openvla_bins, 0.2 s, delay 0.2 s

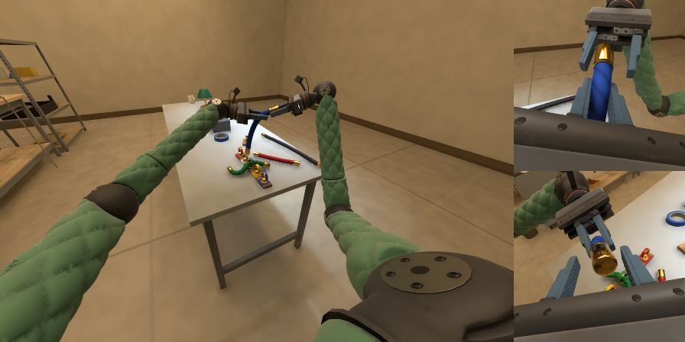R 75 -256 743, -91 24 35, 17 -55 82, 60. L 34 -245 761, 99 8 14, 4 71 -71, 23. Camera 543, 0 -83 -56

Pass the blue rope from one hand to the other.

149 124 117 128 128 128 138 116 134 121 125 118 131 0
